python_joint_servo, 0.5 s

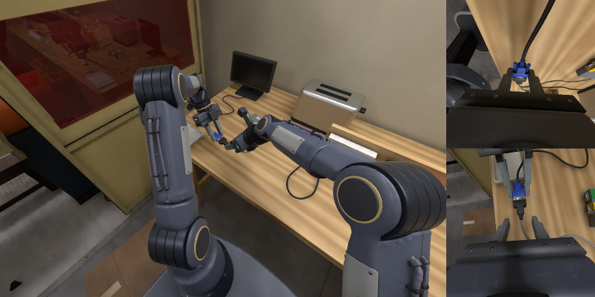R joints -49 61 -2 69 22 34 126, 433 329 969, 6 64 -77, 100 -9 0, 47. L joints 25 31 -16 75 16 83 44, 441 417 951, -3 -52 -85, 100 -6 0, 33. Torso joints 492. Camera 33 52 1503, 51 41 -76, 63 -78 0
right.servo_j([-0.856, 1.069, -0.036, 1.210, 0.389, 0.592, 2.199])
right.gripper.move(0.047)
left.servo_j([0.438, 0.547, -0.288, 1.310, 0.280, 1.456, 0.766])
left.gripper.move(0.033)
torso.move(0.492)

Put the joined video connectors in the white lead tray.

right.servo_j([-0.866, 0.935, -0.064, 1.253, 0.376, 0.687, 2.225])
left.servo_j([0.645, 0.760, -0.310, 0.891, 0.321, 1.633, 0.693])
left.gripper.move(0.000)
